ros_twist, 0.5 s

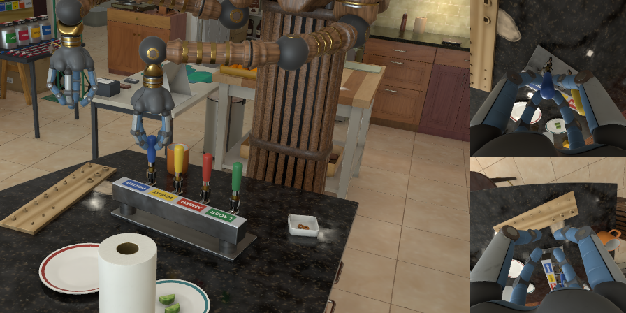R 782 -472 302, 0 0 -100, -49 87 0, 42, tips 0 -31 179, 31 0 179, 1 31 178, -31 0 179. L 784 -172 231, 0 0 -100, -96 27 0, 34, tips 0 27 179, 28 0 179, 0 -27 178, -27 0 179. Base. Camera 2074 653 860, -85 -36 -40, -42 90 8

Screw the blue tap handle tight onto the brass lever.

right_twist: {linear: {x: 0.000, y: 0.000, z: 0.000}, angular: {x: 0.00, y: 0.00, z: 0.00}}
right_gripper: {position: 0.042}
right_thumb: {thumb_x: 0.000, thumb_y: 0.000, thumb_z: 0.000}
right_index: {index_x: 0.000, index_y: 0.000, index_z: 0.000}
right_middle: {middle_x: 0.000, middle_y: 0.000, middle_z: 0.000}
right_ring: {ring_x: 0.000, ring_y: 0.000, ring_z: 0.000}
left_twist: {linear: {x: 0.000, y: -0.001, z: -0.002}, angular: {x: 0.00, y: 0.00, z: 1.80}}
left_gripper: {position: 0.034}
left_thumb: {thumb_x: 0.000, thumb_y: 0.000, thumb_z: 0.000}
left_index: {index_x: 0.000, index_y: 0.000, index_z: 0.000}
left_middle: {middle_x: 0.000, middle_y: 0.000, middle_z: 0.000}
left_ring: {ring_x: 0.000, ring_y: 0.000, ring_z: 0.000}
cmd_vel: {linear: {x: 0.000, y: 0.000}, angular: {z: 0.000}}
